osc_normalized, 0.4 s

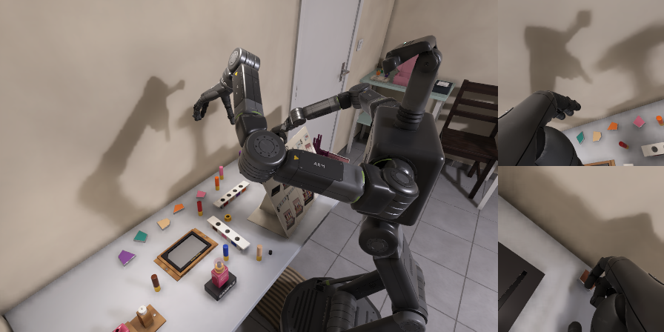R 497 -495 899, 0 -5 -100, 96 -29 1, 31, tips 16 15 108, 16 78 108, 6 44 75, -10 40 66, -21 39 59. L 558 70 1297, 0 0 -100, -100 0 0, 96, tips 15 12 123, 21 -106 124, 4 -106 125, -13 -107 122, -28 -104 102. Base. Camera 134 852 1732, 30 -76 -58, -93 -37 1

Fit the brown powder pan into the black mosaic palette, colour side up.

[0.127, -0.139, 0.026, -0.289, -0.006, 0.643, 0.35, 0.000, 0.000, 0.000, 0.000, 0.000, 0.000, 0.000, 0.000, 0.000, 0.000, 0.000, 0.000, 0.000, 0.000, 0.000, 0.000, 0.000, 0.000, 0.000, 0.000, 0.000, -1.00, 0.000, 0.000, 0.000, 0.000, 0.000, 0.000, 0.000, 0.000, 0.000, 0.000, 0.000, 0.000, 0.000, 0.000, 0.000, 0.000, 0.000, 0.000]
